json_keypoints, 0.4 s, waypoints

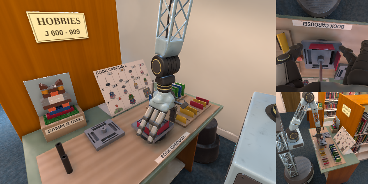R 440 16 88, -2 1 -100, 9 100 1, 120, tips 0 -76 176, 30 122 159, 0 68 178, -30 122 159. Camera 182 450 499, 62 -66 -43, -74 -67 -5
{"arm": {"points": [442.2, 15.3, 208.0, 433.6, -53.4, 87.5, 446.7, 86.3, 88.7], "thumb": [0.0, -75.5, 176.2], "index": [30.3, 121.9, 159.1], "middle": [0.0, 68.1, 178.1], "ring": [-30.3, 121.8, 159.4]}}

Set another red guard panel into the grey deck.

{"arm": {"points": [439.8, 14.1, 253.3, 433.1, -49.3, 132.9, 445.2, 78.8, 133.6], "thumb": [0.0, -66.6, 176.0], "index": [30.3, 124.6, 157.2], "middle": [0.0, 63.2, 178.0], "ring": [-30.3, 124.8, 157.4]}}
